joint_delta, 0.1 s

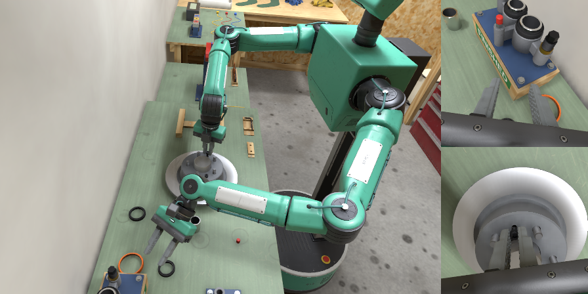R joints 87 7 -101 84 -92 78 -164, 572 76 120, 1 1 -100, -88 47 0, 11. L joints 68 52 -77 81 -153 73 85, 763 509 153, 54 54 -65, 71 -70 0, 41. Torso joints 721. Base. Camera 716 949 942, -16 -73 -67, -99 14 8

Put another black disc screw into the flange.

R496500497498497497499489 B500500500
